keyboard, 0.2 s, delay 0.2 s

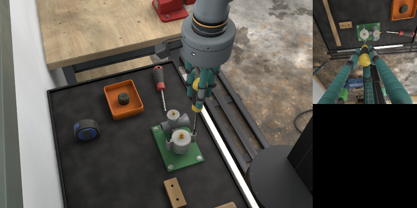R 88 566 476, 0 100 1, -82 -1 57, 31. Base. Camera 1775, -2 78 62, 100 2 0

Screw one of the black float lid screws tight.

> w1 q25 x31
